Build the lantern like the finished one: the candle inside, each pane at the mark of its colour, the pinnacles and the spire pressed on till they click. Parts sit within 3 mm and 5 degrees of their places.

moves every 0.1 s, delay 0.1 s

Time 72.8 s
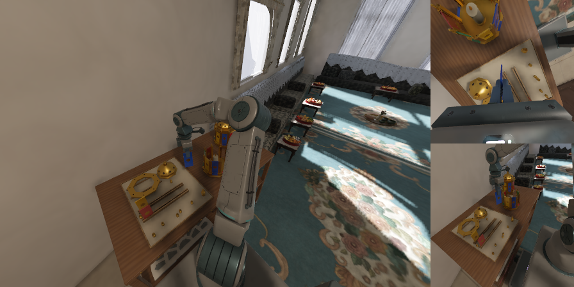C538 R459636399500600500531500405003e524548346

R533491545500511500500
R534491545500511500500
R534491545500511500500
R534491545501510500500
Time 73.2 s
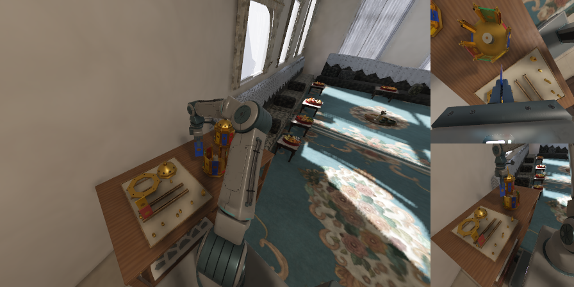C538 R474631419499600499514499401003e528556353

R534491545501510500500
R534492545500510500500
R534494546500509499500
R532499545501507499500
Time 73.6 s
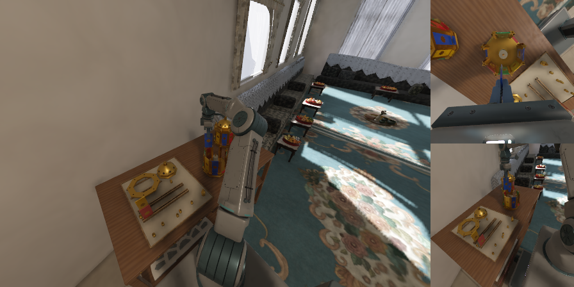C538 R488628437499600499500499400003e527565360

R529506542
R522512532e495518512
R513515520e501510505
R505512509
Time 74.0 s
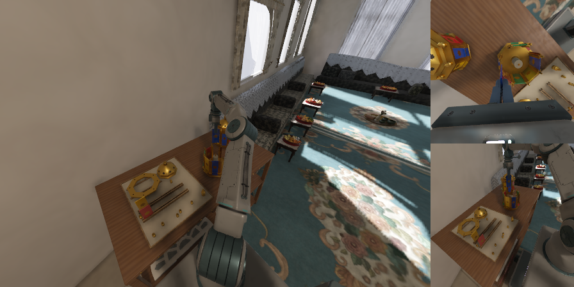C538 R497631448500600500497500400003e525575367

hold
R500502503
hold
hold
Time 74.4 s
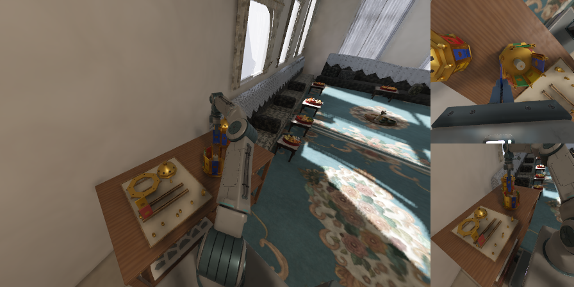C538 R497633449500600500497500400003e526578368

hold
R500507502
R500514502
R501517502
R501513503
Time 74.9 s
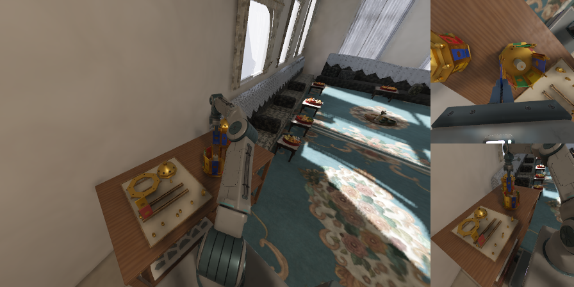C538 R497637449500600500497500400003e527579368

R501510502
R500508503
R501506503
hold
